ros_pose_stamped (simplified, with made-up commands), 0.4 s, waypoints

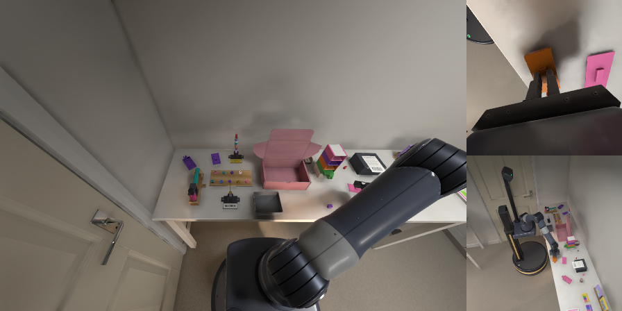R 332 -458 32, 0 -1 -100, 99 -15 0, 13. Base. Head 0 49. Camera 17 155 752, 66 0 -75, 0 -100 0
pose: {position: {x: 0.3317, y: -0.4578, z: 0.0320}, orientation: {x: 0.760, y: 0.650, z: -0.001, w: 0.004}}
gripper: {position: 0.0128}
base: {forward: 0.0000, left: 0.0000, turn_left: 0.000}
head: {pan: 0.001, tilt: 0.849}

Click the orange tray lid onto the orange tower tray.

pose: {position: {x: 0.3321, y: -0.4574, z: 0.0323}, orientation: {x: 0.759, y: 0.651, z: -0.002, w: 0.002}}
gripper: {position: 0.0397}
base: {forward: 0.0002, left: 0.0006, turn_left: 0.000}
head: {pan: 0.004, tilt: 0.850}
